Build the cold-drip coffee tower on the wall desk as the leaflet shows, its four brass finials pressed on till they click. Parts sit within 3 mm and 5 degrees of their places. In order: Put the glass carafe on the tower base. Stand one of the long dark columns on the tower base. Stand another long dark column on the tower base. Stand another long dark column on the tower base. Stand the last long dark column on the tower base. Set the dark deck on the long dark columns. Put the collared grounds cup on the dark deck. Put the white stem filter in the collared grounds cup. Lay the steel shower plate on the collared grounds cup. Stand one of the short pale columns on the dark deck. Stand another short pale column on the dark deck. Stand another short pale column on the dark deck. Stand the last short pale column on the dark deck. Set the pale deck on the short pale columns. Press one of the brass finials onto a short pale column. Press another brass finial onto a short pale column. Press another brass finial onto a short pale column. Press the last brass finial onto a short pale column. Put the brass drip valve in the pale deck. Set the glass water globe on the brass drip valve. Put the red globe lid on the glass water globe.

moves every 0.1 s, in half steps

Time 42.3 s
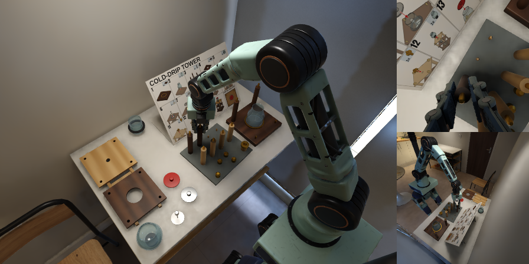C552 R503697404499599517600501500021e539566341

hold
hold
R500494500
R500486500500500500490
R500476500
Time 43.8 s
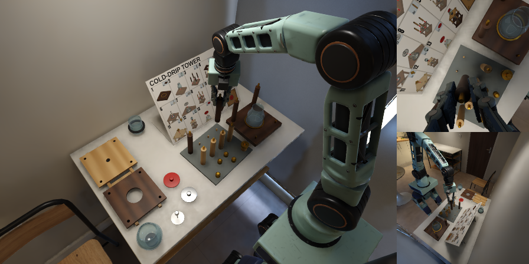C552 R522661411501599517600501492020e559554330

R592448534499506498500
R598460534499506498500
R601472535501506497500
R605484535502508499500
R605498535500508500500
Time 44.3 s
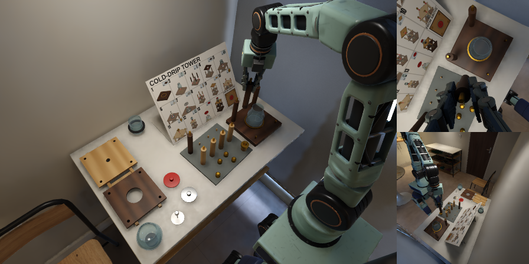C552 R550653420502599517599501486020e568552329

R606510537499506498500
R603522536501506497500
R598536534501508497500
R593548533502508499500
R588562531502506499500
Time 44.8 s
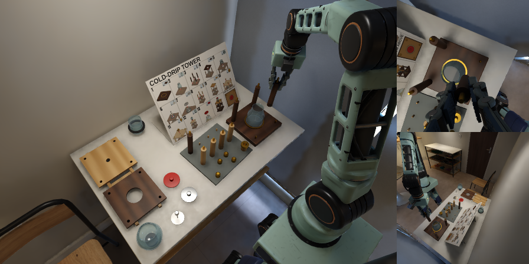C552 R577662430503599516598500479020e570555338

R580574526499506498500
R563580522501506497500
R544580517502506499500
R527568508502504499500
R512550504502504499500
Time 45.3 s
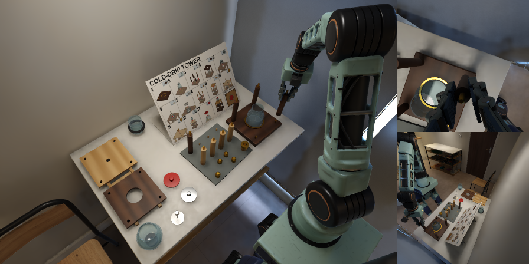C552 R590683434505599516597500475020e571561353

R503530501
R500512500
hold
hold
R499500498
R497504497
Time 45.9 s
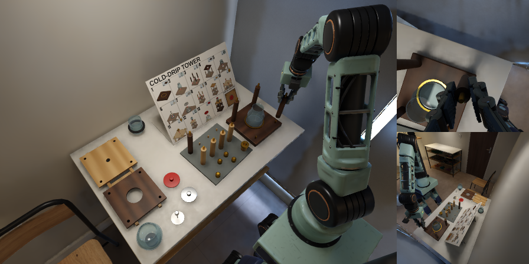C552 R590685434505598517597500474020e571563355

R496506495
R495508493
R495508493
R495508493
R496508495
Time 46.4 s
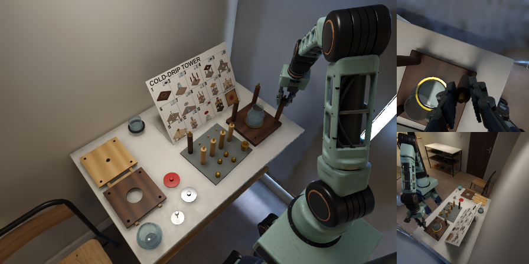C552 R589687433505598517597500474020e570563355

R499510498
R500510500
R500510500
R501510497
R502512499
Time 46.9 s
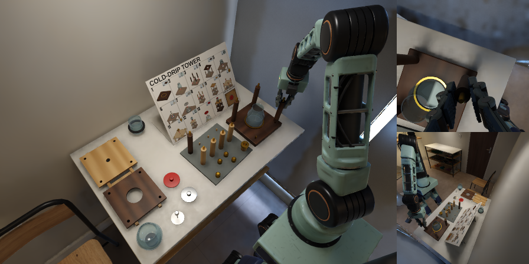C552 R589690432505598517597500474020e570564356

R500510500
R498510501
R500510500
R500508500
R500506500
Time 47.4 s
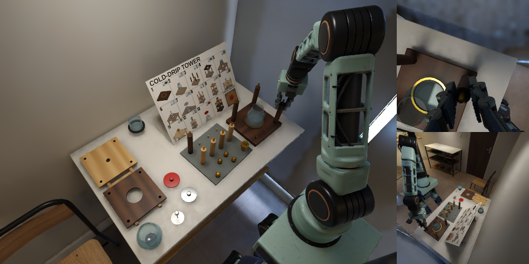C552 R589693432505598517597500474020e570565358

R500504500
R500504500
R500504500
R500504500
R500506500
R500508500
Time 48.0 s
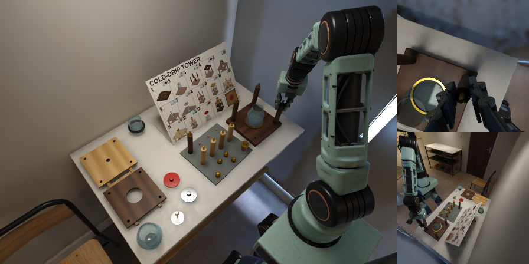C552 R589694432505598517597500474020e570565358

R500500500
hold
hold
hold
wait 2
R500500500500500500516
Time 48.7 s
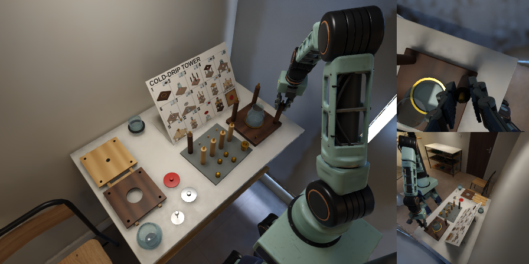C552 R589694432505598517597500474020e570565358

hold
hold
hold
hold
hold
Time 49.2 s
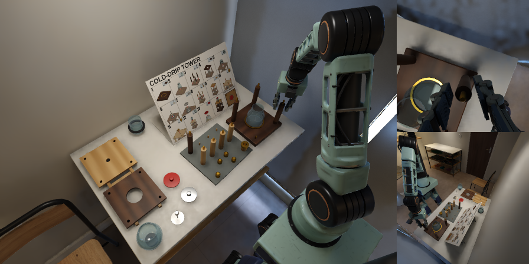C552 R589694432505598517597500474037e570565358

R498496501
R498482501
R500468500
R502454499
R500446500
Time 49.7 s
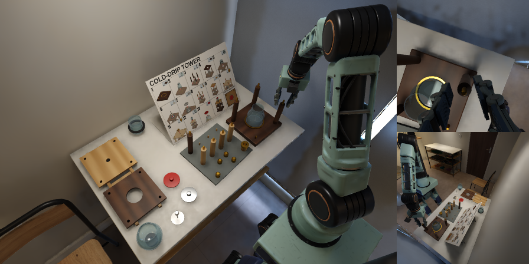C552 R589686433505598517597500474037e570562354

R500442500
R495446498
R482452492
R461460484
R438470476
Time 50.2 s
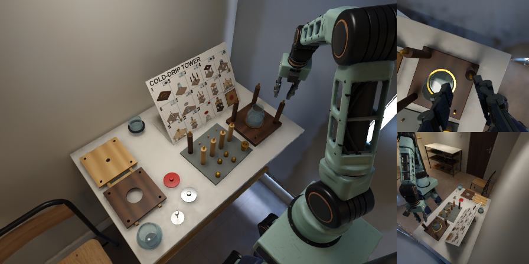C552 R583673430505598517597500474037e570558345

R423480471498500501503
R413488466
R408494464
R402496462
R404500461
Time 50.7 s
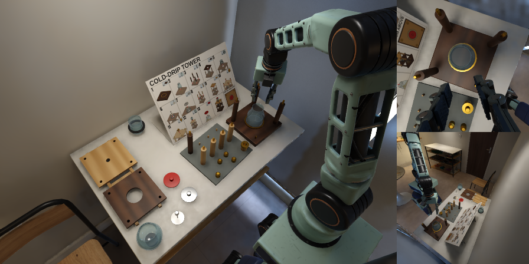C552 R558670420505598517597499474040e565555336

R404502461
R404504461
R405506463
R405506463
R405506463
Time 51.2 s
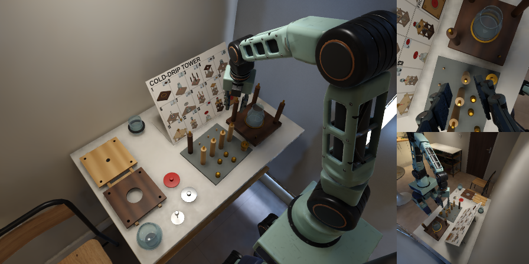C552 R535671411505598516596499474040e559554331

R405508463
R405510463
R407510462
R407512462
R410514463
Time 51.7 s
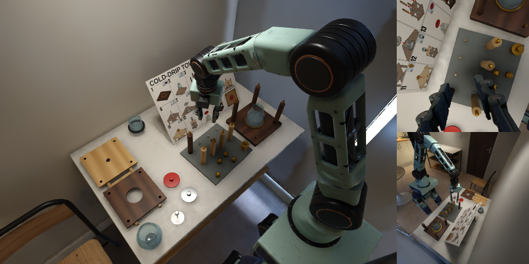C552 R509674401506598516596499474040e549557329

R417514467
R436514474
R454514482
R471512488
R487506495
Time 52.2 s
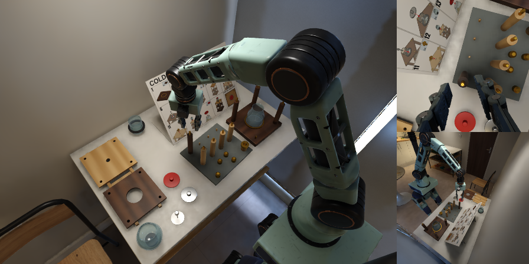C552 R493678394506598516596499474040e540561329

hold
hold
hold
R501514502501500502500
R501530502
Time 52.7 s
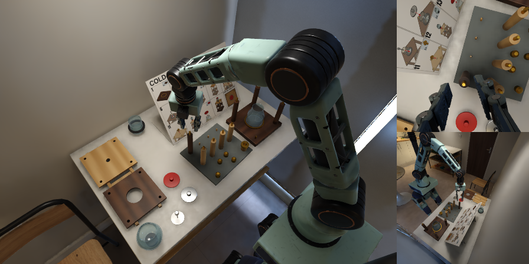C552 R493680394504598517596500474040e540561329

R503546501
R501552502
R501554502501500502500
R501552502
R501542502
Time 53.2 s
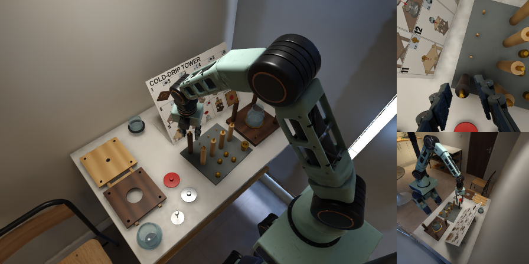C552 R493694395504598517596500474040e534566333

R498530501
R500518500
R500508500
hold
hold
R500500500500500500473
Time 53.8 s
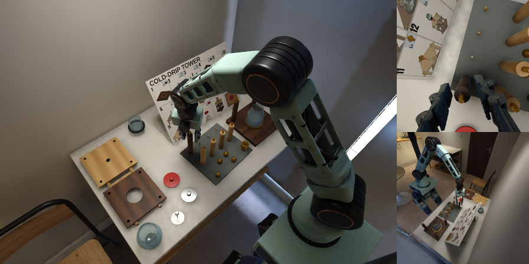C552 R493697395504598517596501474040e532568334

hold
hold
hold
hold
hold
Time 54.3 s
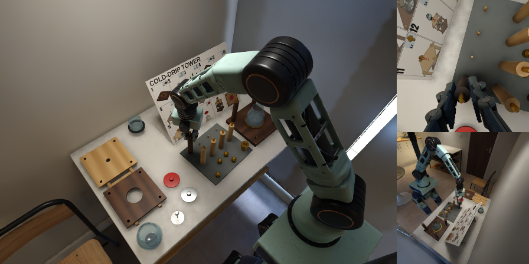C552 R493697395504598517596501474020e532568334

hold
R500492500
R500480500
R500470500
R502466504
R509472518
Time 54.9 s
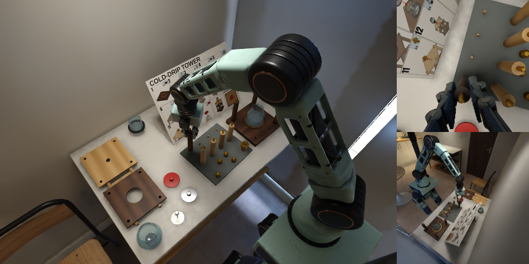C552 R493692395504598517597501474020e535566333

R517480536
R528486553
R540486566
R556488574
R570488577
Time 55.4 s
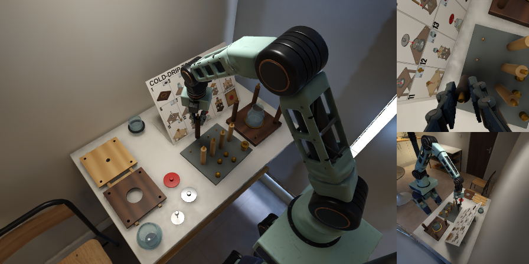C552 R502687410504599517597501474020e539566339

R583488570
R591488558
R598490544501500497500
R605492530
R609494512
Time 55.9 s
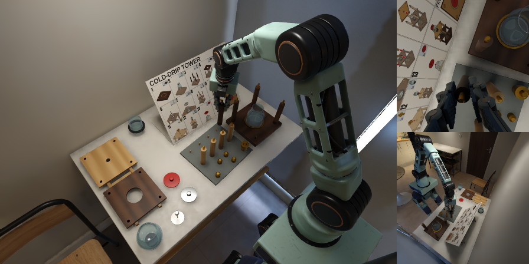C552 R527684424504599516597500474020e550564346

R611494496
R608496480
R604498468
R588500462499500498500
R574504459
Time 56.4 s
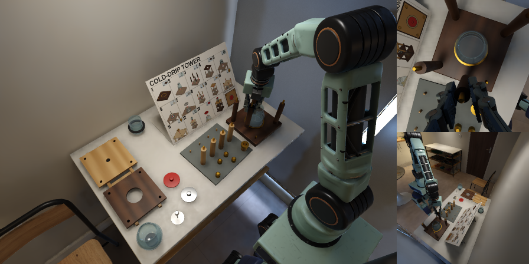C552 R556684419504598517597501474020e563557341

R553508465
R533510476
R516506487
hold
hold
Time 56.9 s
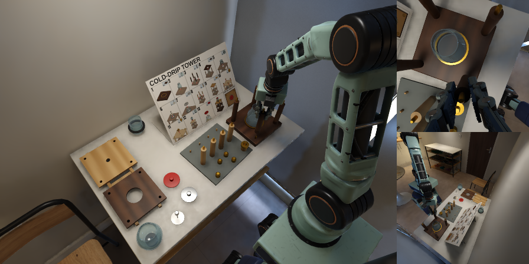C552 R564685413504599517597500474020e567555338

hold
hold
R499504498
R500506494
R499508492
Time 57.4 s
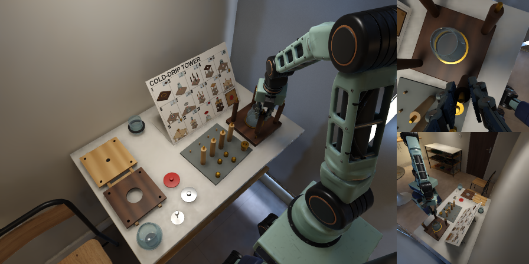C552 R564686412505598517597500474020e567555338

R498508490
R498508490
R499508492
R498508496
R500510500
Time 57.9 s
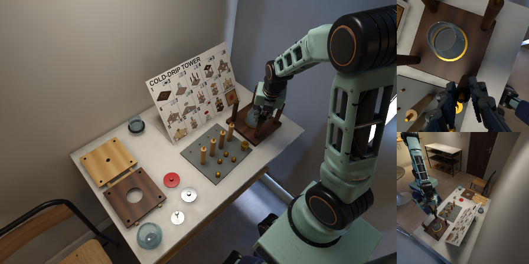C552 R563688410505598517597500474020e566555338

R500512500
R500510500
R500510500
R500510500
R500512500
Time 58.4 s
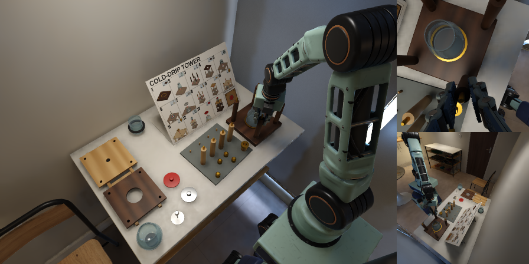C552 R563691411505598517597500474020e565556341

R500512500
R500508500
R500506500
R500506500
R500504500
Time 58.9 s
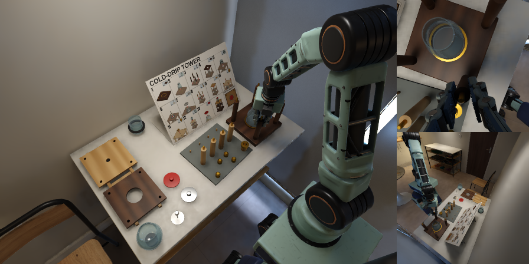C552 R563694411505598517597500474020e565557342

R500504500
R500506500
R500500500
hold
hold
hold
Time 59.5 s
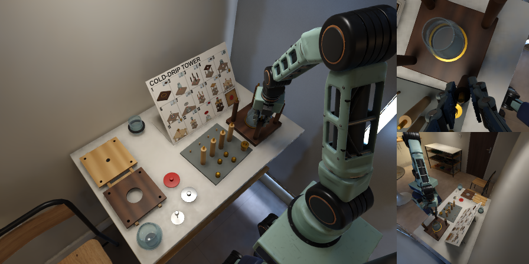C552 R563694411505598517597500474020e565557342

hold
hold
R500500500500500500515
hold
hold
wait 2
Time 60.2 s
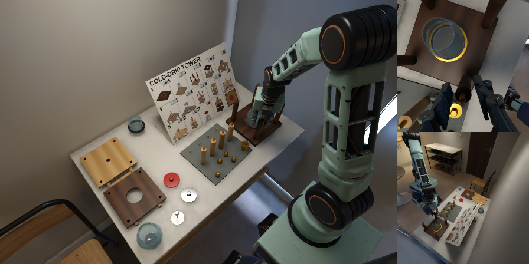C552 R563694411505598517597500474036e565557342

R500492500
R500478500
R500462500
R500450500
R500444500
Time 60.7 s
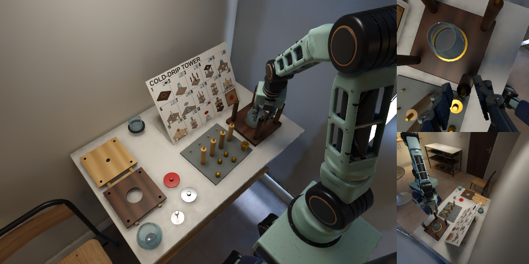C552 R563686410504598517597500474036e567555337

R500444500
R486458493
R463480478
R440498468
R426506461500500500538
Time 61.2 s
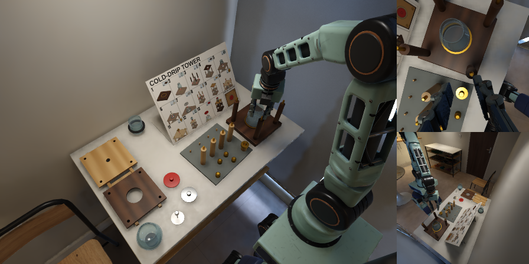C552 R556677406505598517597500474036e569552329

R419510455
R411512450
R407514447498498501500
R405516448
R405516448498492501500
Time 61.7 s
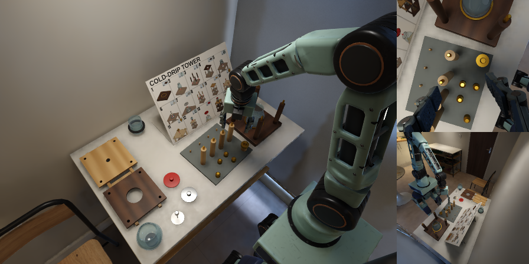C552 R532681393505598517597499475074e563552326

R407516447496482502500
R407516447494476500500
R408516449494476500500
R406518450496476500500
R408518449496474500500
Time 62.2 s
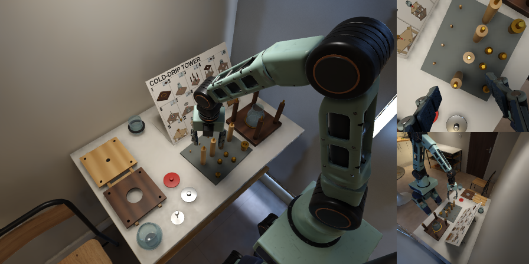C552 R507685379503599514600498494074e552555326

R407518447494474500500
R407520447494474500500
R408520449496474502500
R408520449496476502500
R411520450496476500500
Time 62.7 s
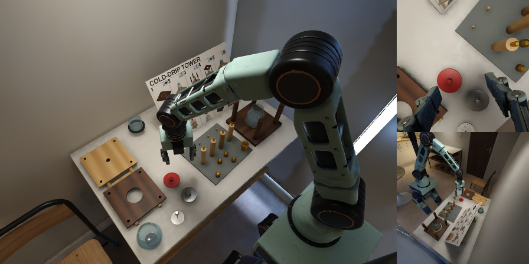C552 R482690365501600510598497518074e539562327

R408522449494474500500
R408524449494474500500
R410524448496476502500
R410524448496476502500
R411526450496476500500
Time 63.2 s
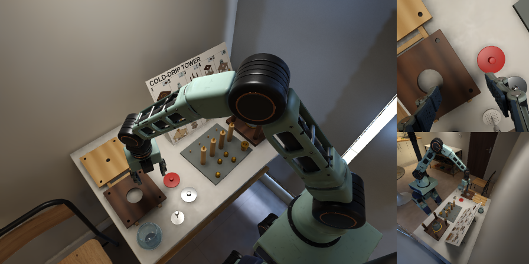C552 R457697351500600505591498541074e523573327

R411530450496474500500
R413534451496474502500
R419534455494478502500
R430538461496480502500
R449536471496484502500
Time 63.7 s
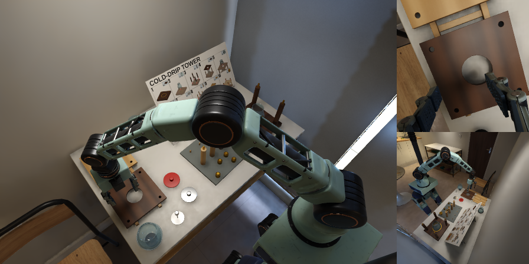C552 R435706338501600501580499560074e508589327

R469534482498488501500
R485522495498492501500
hold
R500500500
hold
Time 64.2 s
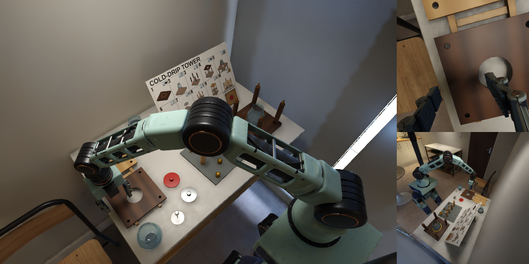C552 R430711336501600500576500565074e504595327

hold
R501510502
R503526501501502502500
R503536501
R502536499
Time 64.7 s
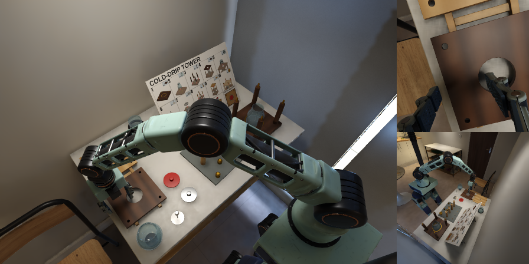C552 R431716336500600500576500565074e504597327

R500526500
R500514500
R500506500
hold
hold
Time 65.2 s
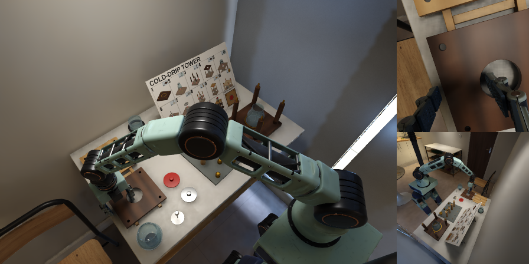C552 R431720336500600500576500565074e502599327

R500500500501500502472
hold
hold
hold
hold
